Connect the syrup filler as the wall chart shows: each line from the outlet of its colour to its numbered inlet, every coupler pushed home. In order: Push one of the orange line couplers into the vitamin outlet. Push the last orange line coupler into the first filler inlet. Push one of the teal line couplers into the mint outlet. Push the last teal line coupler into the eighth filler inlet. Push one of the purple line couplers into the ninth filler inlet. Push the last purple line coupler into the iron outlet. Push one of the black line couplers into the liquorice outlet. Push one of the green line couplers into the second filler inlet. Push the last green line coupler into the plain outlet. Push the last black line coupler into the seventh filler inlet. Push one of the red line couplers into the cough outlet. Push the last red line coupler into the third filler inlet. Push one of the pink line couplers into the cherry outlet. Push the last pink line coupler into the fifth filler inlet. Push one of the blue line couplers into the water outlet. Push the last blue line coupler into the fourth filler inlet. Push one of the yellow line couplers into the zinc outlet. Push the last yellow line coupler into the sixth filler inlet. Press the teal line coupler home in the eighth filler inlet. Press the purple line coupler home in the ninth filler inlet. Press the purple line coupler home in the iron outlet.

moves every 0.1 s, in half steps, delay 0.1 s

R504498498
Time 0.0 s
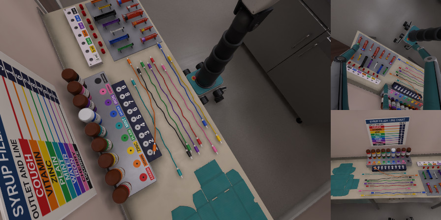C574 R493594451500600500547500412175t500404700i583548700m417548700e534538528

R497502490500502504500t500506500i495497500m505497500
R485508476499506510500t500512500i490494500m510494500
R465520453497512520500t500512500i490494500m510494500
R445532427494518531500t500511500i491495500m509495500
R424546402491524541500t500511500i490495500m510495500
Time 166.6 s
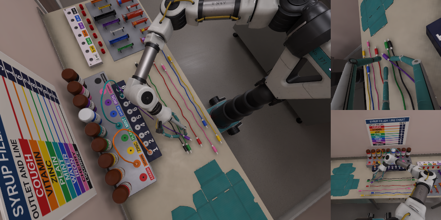C574 R531684273560571464436570531032t500478699i519511700m480512699e519619382

hold
R511498494t500501500i499499500m501499500e503494496
R520500487503500501500
R533506477504500500500
R542514473508500498500
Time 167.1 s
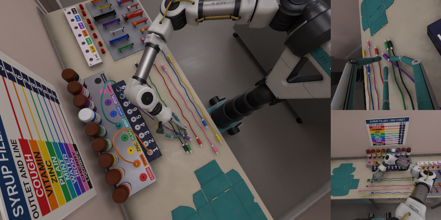C574 R532684272560571464436570531030t500478699i518511700m481511699e519618381

R540522474
R533524477505502497500
R524524485504502498500
R514522492
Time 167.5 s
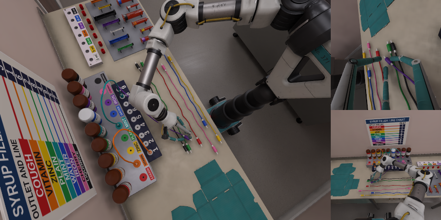C574 R538687268561572466437570533030t500479699i518511700m481511699e519620377

R507516496
R504510500
R508504507500496500500
R512500514500492500500
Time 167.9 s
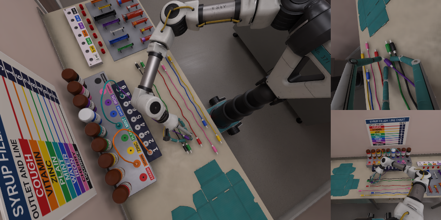C574 R539690268561571466437570534030t500479699i518510700m481511699e519622376

R516500521500490500500i501501500
R517500523500490500500
R514502522501490502500
R511504517501490502500i499502499
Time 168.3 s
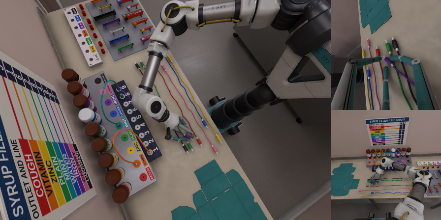C574 R541690271563571469436570531030t500479699i520510700m481511699e519622378

R505506509
R500508504i499503500
R496510502
R496510502i499505501
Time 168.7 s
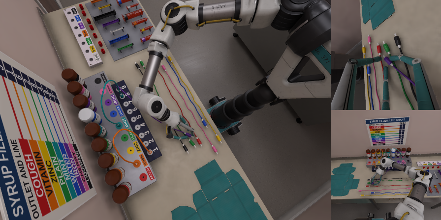C574 R541691273564572472434570529030t500479699i519508698m481511699e519622378

hold
Ri499509502
R500506500i499510502m501503501
Rt500503500i497507502m503502501
Rt500505500i495504501m505500500
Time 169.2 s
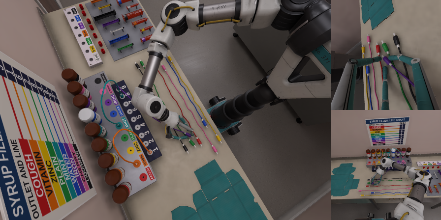C574 R541692273564572472434570528028t500479699i518505698m481508699e519622377

Rt500505500i495503501m505500500
Rt500505500i494503501m505499500
Rt500505500i495503501m504500501
Rt500505500i495503501m504499501
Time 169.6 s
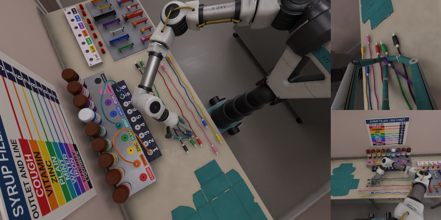C574 R540692273564572472434570528017t500485699i514503699m486506699e519622377

Rt500505500i499505501m500501500
Rt500504499i493502499m506498498
Rt500510496i486498496m513494495
Rt500508497i488499497m511495497
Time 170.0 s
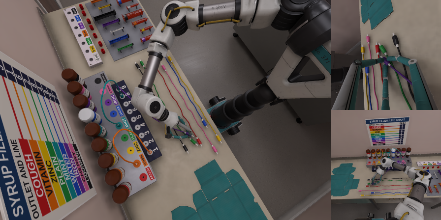C574 R540692273564572472434570528012t500488700i513502699m488506699e519622377

Rt500508497i487498496m511495496
R503498501t500508497i486498496m513494495
R501492502t500510497i485497496m514493495
R499482503t500511496i484496494m515493494
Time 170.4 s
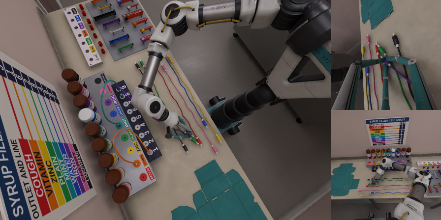C574 R540692273564572472434570529010t500490698i512501699m489505699e519622377

R497472504i482495493m517492493
R495460503t500510497i481494493m518491493
R493454504t500507498m518491493
R492456502
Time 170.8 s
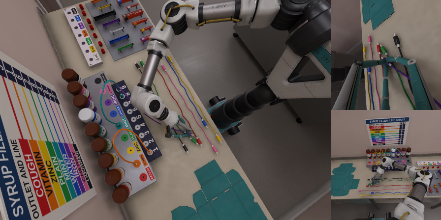C574 R540689273564572472434570529004t500496697i510501698m490505699e519621378

R495464503
R498476501
hold
hold
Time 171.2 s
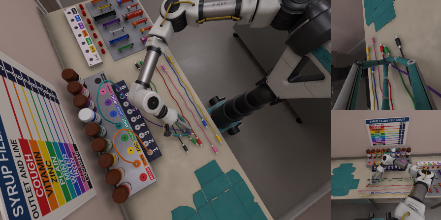C574 R538683274563572472434569529004t500496697i510501699m490505699e518618379

hold
hold
R496498488500510500500
R488498474501524502500
R478498455502544504500e501496515
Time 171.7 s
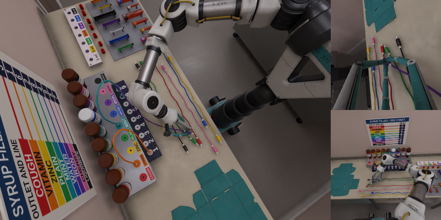C574 R538683274563572471434570529004t500496697i510501699m490505699e518618379

R469498439502560504500e503494523
R462500430501572502500e504496525
R461506428497574499500
R468516440496562497500
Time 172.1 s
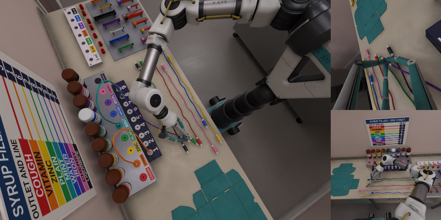C574 R532683263550573454446568550004t500496697i510501699m490505699e519617382

R478524455496546497500
R488530473497528499500
R495532487
R502528495
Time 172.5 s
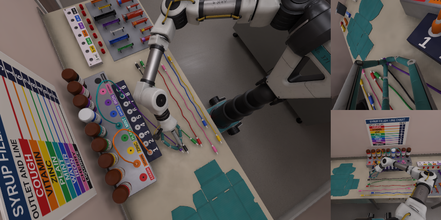C574 R527686256539572442460570560004t500496697i510501699m490505699e520619383

R501522497t500505498i487496495m513493495
Rt500502499i495499498m505498498
R502506499t500499500i501500500m499500500
Rt500498500i501501500m499501500
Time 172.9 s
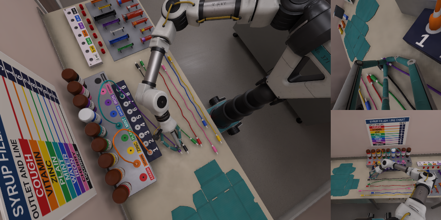C574 R527690255538572441461570560004t500496697i510501699m490505699e520621383

Rt500498500i502501500m499501500
Rt500497500i502502500m498501500
Rt500493501i505504500m495503500
Rt500487502i507507501m492505500
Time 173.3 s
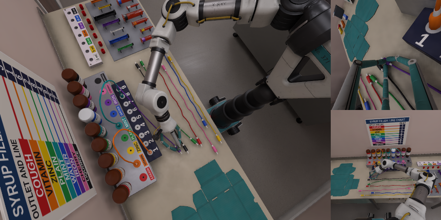C574 R527691255538572441461570560008t500494697i512502699m488506699e520621383

Rt500488502i506507501m494504500
Rt500492501i504505500
Rt500496501i501503500
hold
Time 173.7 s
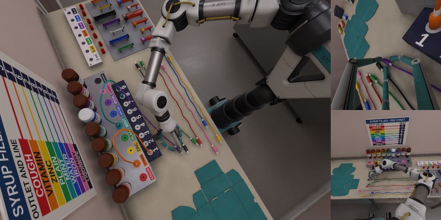C574 R527691255538572441461570560029t500480699i519509699m481511699e520621383

hold
R503492501
R501486502
R495478507500496500500
R489472513500490500500
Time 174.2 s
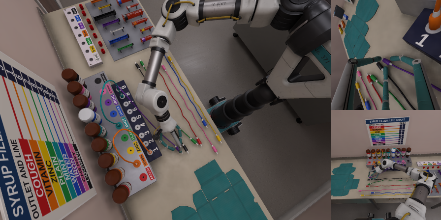C574 R527689255538572441461570560031t500478700i519511699m481511699e520621383

R479470520499484498500
R473470526499480498500
R474474528499480498500
R478478523498484501500
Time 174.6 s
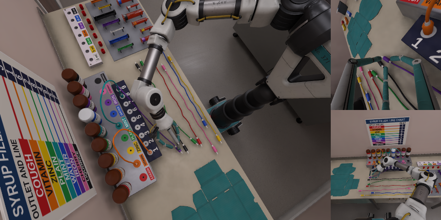C574 R524686259543571444457570557031t500478700i519511699m481511699e520620383

R488486516
R495492507500494500500
hold
hold
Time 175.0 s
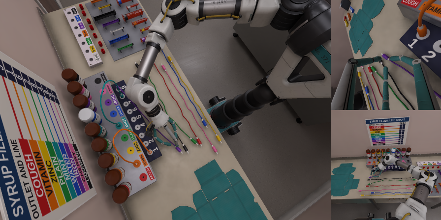C574 R521684261546571446454571554031t500478700i519511699m481511699e520619383

hold
hold
R510500493t500498500i502501500m498502500
R517502484
R525508475t500498500
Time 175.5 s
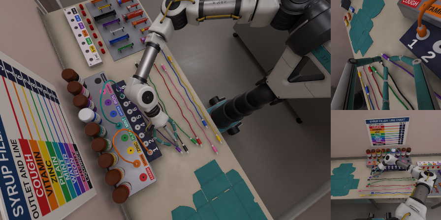C574 R521684261546571446454571554034t500477700i520511699m480512699e520619383

R532516467
R532524467501500502500
R527532470
R519534481
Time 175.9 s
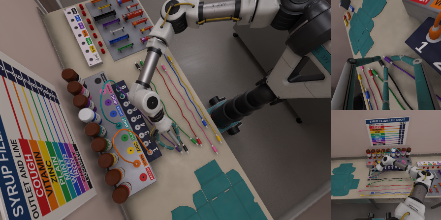C574 R526687256546571447454571554036t500476700i521512699m479512699e519621379

R510534490
R505528497
R504520498e501506497
hold
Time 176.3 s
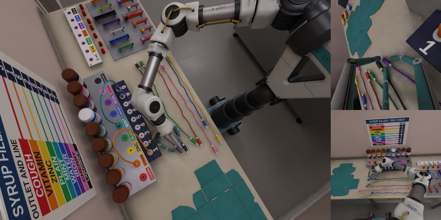C574 R527691255546571447454570554034t500476700i521509699m479510698e520624377

R504510498i500503501m500503501
Rt500506500i496501501m503501501
hold
Rt500506500i496501501m504502501
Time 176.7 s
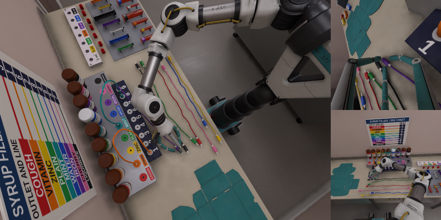C574 R527692255546571447454570554026t500480700i517506699m481507698e520623377

Rt500506500i496501501m504502501
Rt500505500i496501501m504502501
Rt500506500i496501501m504502501
Rt500501500i495501501m504501501
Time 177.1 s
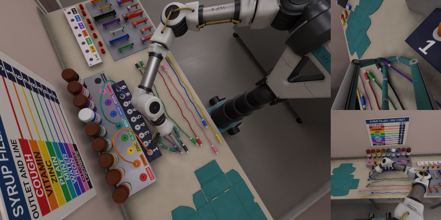C574 R527692255546571447454570554017t500486700i514505699m485505698e520623377

Ri495500501m504501501
Rt500503499i498501500m501502500
Rt500509497i492498497m507499498
Rt500512496i489497495m511497496
Rt500512496i487495495m513496496
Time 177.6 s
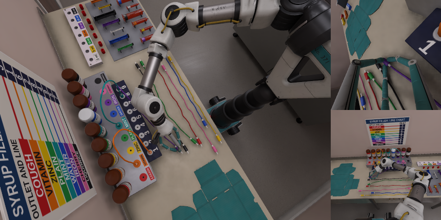C574 R527692254546571446454571554012t500488699i511504699m487505699e520623377

R503502501t500512496i486494495m514495495
R502496504t500513496i485493494m515494494
R500490504t500514496i484493494m516493494
R498478505i483492493m517492494
R497468506
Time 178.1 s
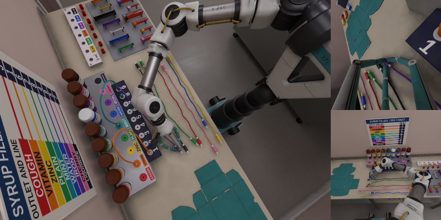C574 R527692255546571447454570554009t500491699i511504699m488505699e520623377

R497456506t500509496i482491492m518491492
R498454508
R497458506
R498470505
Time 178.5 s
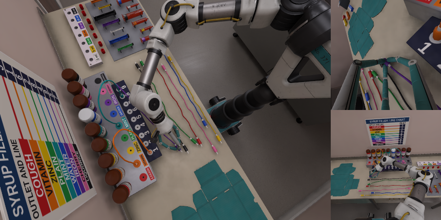C574 R526686256546571447453570554008t500492698i511504699m488505698e519620379

R499480503
Rt500508498i481492492m518492493
R502494499
hold
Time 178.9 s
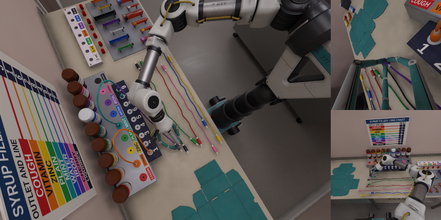C574 R525683257546571447453570554008t500492698i510504699m488505699e519619380

hold
hold
Ri480493492m519492492
R498488505500498504500
R489472517499494514500
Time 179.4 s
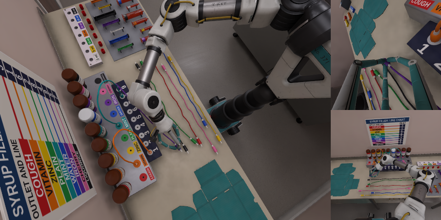C574 R525683257546571447453570554008t500492698i510504699m488505699e519619380

R472446540498490530500t500507498i480493492m518493493
R451418565498482551500
R433400591500474572500
R416392614505466590500e512388598
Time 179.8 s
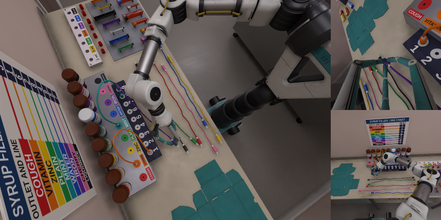C574 R518674265533579449435558549009t500492698i510504699m488505699e518609388

R402408630512458603500i480494492m519493493
R393434642522450608500
R386460648533446607500
R386480646543446604500
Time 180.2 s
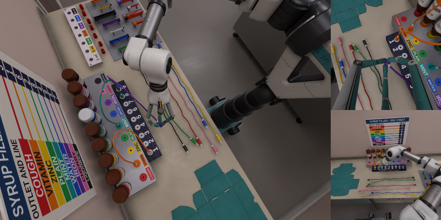C574 R499663287495591459405509531008t500492698i510505699m488505699e522595403

R386490639549450599500m520494492
R392496624552454588500e529468550
R395496604552462574500e521478534
R397498578545470558500
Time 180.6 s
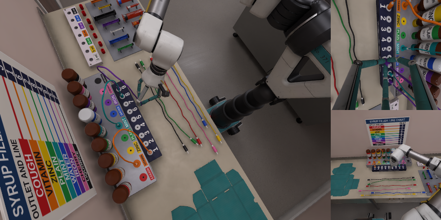C574 R481662306462589474408462505008t500492698i510505699m488505699e526591411

R402498546535480540500
R407500516521488523500t500506498i480495492
R412504493
R415516482
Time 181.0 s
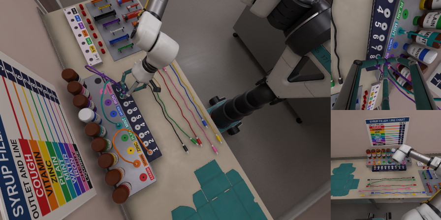C574 R465662314446583484418444487009t500492698i510505699m488505699e527589411

R420526477
R422536478t500511496i483491493m517492494
R432536480
R446530484m517492493
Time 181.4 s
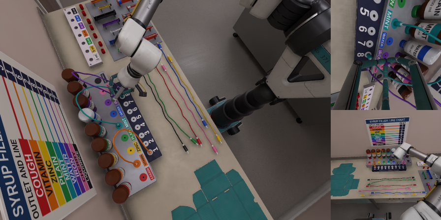C574 R450667311446582484419444486008t500493698i510504699m488505699e522591403

R462518489i482491493
hold
R491502496
R499498498
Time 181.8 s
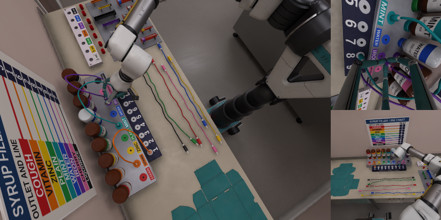C574 R445670309445582484419443486008t500493698i510504699m488505699e521592400

hold
hold
hold
R504498498
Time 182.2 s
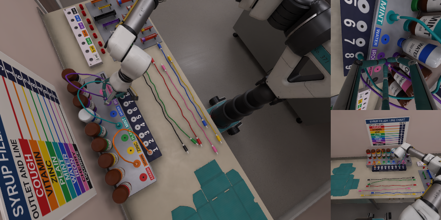C574 R445670309445582484419443486008t500493698i510504699m488505699e521593400

R504506498499502503500
R503512496497504504500
R503516496
R502514499
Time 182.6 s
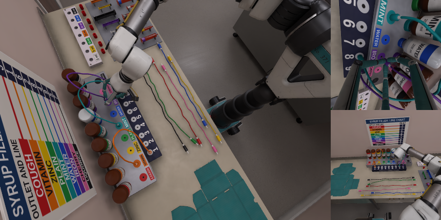C574 R445671309444581484419442487008t500493698i510504699m488505699e521593400

R502514499
R503512501
R504508498
R504504498
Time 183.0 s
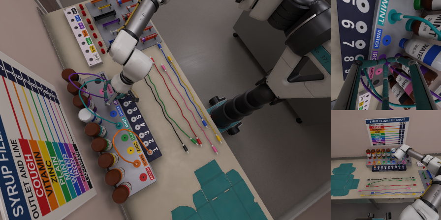C574 R444674309444581484420442488008t500493698i510504699m488505699e521594400

hold
hold
hold
hold
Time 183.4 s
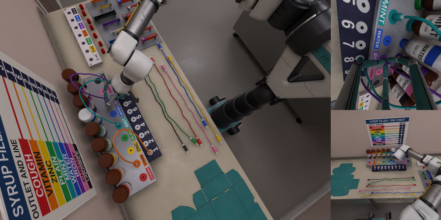C574 R444674309444581484420442488008t500494698i511504699m488506699e521594400

R502506499t500513495i479489491m520489492
R502514499t500517493i473486487m526486488
R504520500t500518493i472486487m527485488e500502500
R504524500t500517493
R504522500m527484487
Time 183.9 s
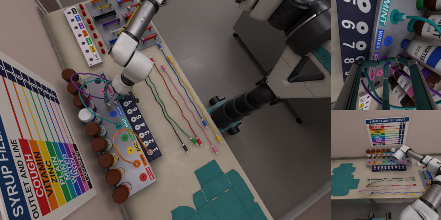C574 R445676309443581484420442488006t500496697i510504699m489507699e521595399

R504524500
Ri474490488
Ri474490488
R498498496t500505499i480493492m518494493
